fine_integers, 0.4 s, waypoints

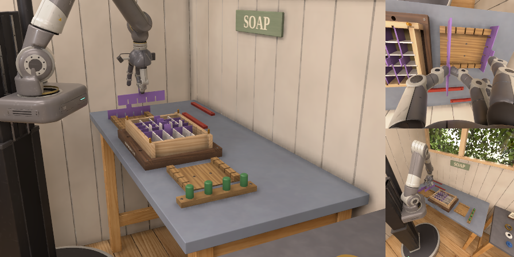R 271 434 190, -7 10 -99, -59 80 12, 0, tips 0 -13 175, 30 95 176, 0 8 178, -30 95 176. Base. Camera 886 -1234 575, -21 93 -31, 98 22 -2
27134,43431,19001,9640,-29516,-1847,0,0,-1313,17513,3034,9514,17597,0,834,17756,-3034,9533,17586,0,0,0

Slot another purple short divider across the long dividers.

34897,33877,18909,9612,-29422,-1762,40,0,-231,17011,3034,9467,17610,0,-1013,16840,-3034,9459,17618,-38,-1,-10
